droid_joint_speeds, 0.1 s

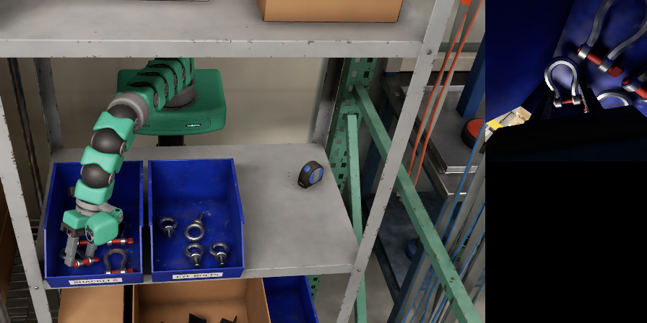R joints -7 24 13 1 -15 25 -63, 826 -241 40, 37 -25 -89, -60 67 -44, 49. Torso joints 406. Camera 1757 -60 1137, -75 15 -65, 13 99 8

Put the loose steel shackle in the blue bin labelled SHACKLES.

[0.01, 0.01, -0.01, -0.01, 0.02, 0.01, 0.00, 0.45, 0.000]
